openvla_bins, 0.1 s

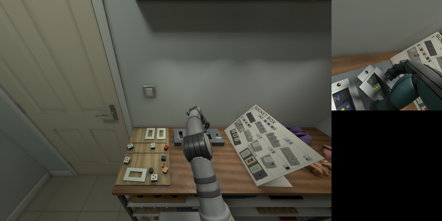R 266 137 806, 0 83 56, 92 -22 33, 55, tips 13 7 104, 20 74 105, 6 74 105. Base. Camera 677, 0 -82 -57

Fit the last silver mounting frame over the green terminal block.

136 133 132 128 142 137 126 128 128 128 128 128 128 128 128 128 128 128 128
